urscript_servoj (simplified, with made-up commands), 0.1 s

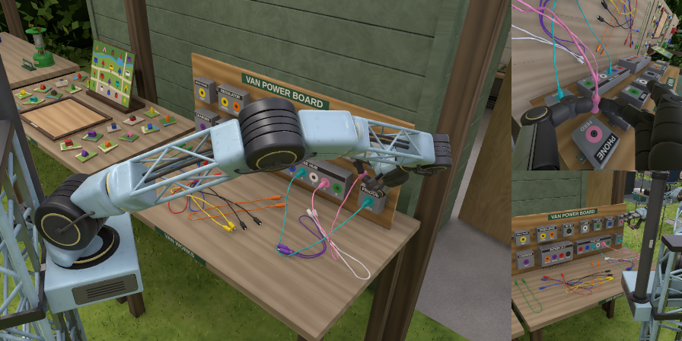R joints 30 59 39 64 15 80 -122, 850 37 262, -17 74 -65, -33 58 74, 6, tips 0 -18 157, 30 94 176, 0 12 160, -30 94 176. Torso joints 533. Base. Camera 178 -888 985, 29 79 -54, 94 -34 1
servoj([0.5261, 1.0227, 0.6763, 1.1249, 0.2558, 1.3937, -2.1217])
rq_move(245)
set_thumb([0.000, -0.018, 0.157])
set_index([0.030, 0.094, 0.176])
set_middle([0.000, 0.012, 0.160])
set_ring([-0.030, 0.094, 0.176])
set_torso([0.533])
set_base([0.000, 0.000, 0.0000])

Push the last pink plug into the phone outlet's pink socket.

servoj([0.4722, 1.0654, 0.6695, 1.0255, 0.2460, 1.4181, -2.0884])
rq_move(255)
set_thumb([0.000, 0.004, 0.143])
set_middle([0.000, -0.022, 0.133])
set_ring([-0.030, 0.094, 0.177])
set_base([0.000, 0.000, 0.0002])
